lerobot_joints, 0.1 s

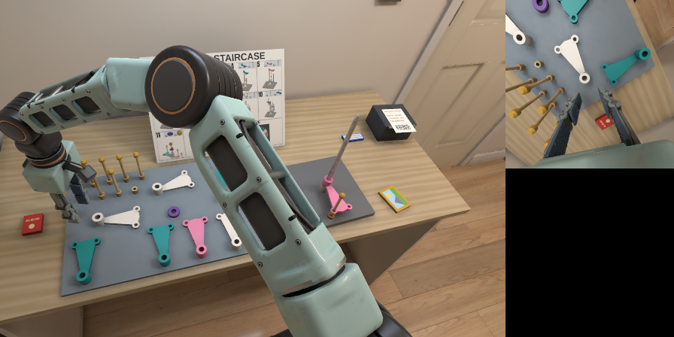R joints -3 65 41 71 -44 59 -10, 590 262 81, 0 1 -100, -86 52 0, 42. Torso joints 366. Base. Camera 62 152 770, 52 -37 -77, -47 -88 10
{"j1.pos": -2.7, "j2.pos": 65.4, "j3.pos": 41.4, "j4.pos": 70.9, "j5.pos": -44.0, "j6.pos": 59.2, "j7.pos": -9.9, "grip.pos": 30, "t1.pos": 365.9, "forward.pos": 0.0, "left.pos": 0.0, "turn_left.pos": 0.0}

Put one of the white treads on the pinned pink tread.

{"j1.pos": -1.6, "j2.pos": 63.6, "j3.pos": 42.4, "j4.pos": 72.2, "j5.pos": -43.7, "j6.pos": 60.2, "j7.pos": -10.0, "grip.pos": 30, "t1.pos": 365.9, "forward.pos": -0.1, "left.pos": 0.0, "turn_left.pos": 0.0}
